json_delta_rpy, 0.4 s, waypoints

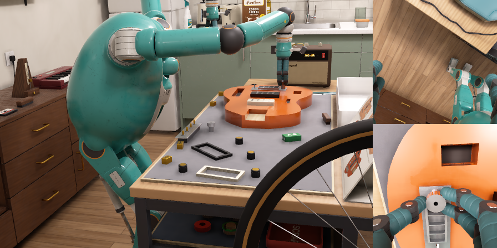R 584 13 946, 0 0 -100, -14 -99 0, 15, tips 0 -17 145, 12 15 146, -12 14 147. L 289 452 1055, 0 0 -100, 34 -94 0, 126, tips 0 75 145, 12 -74 147, -12 -74 147. Base. Camera 468 -1771 1324, -14 95 -29, 99 13 -4

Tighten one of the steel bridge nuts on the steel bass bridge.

{"right": {"position": {"x": 0.8, "y": 0.0, "z": 0.5}, "rotation": {"roll": 0.0, "pitch": -0.4, "yaw": 9.2}, "grip": 0.21, "thumb": {"thumb_x": 0.0, "thumb_y": -7.1, "thumb_z": 0.1}, "index": {"index_x": 0.0, "index_y": 7.3, "index_z": 0.0}, "middle": {"middle_x": 0.0, "middle_y": 8.0, "middle_z": -0.3}}, "left": {"position": {"x": 0.3, "y": -0.3, "z": -0.1}, "rotation": {"roll": 0.0, "pitch": 0.0, "yaw": -0.1}}, "base": {"forward": 0.0, "left": -0.2, "turn_left": 0.0}}
